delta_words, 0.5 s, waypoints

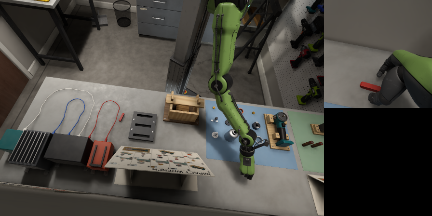R 524 906 125, 40 91 -10, -25 0 -97, 27, tips 15 18 124, 15 76 125, 6 44 74, -10 41 66. Base. Camera 940, 7 88 47, 100 -7 0

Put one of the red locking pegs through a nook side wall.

R left 1 down 19 near 1 tipaway 0 close 9t500506500i500492500m500500500r500500500 B500500501
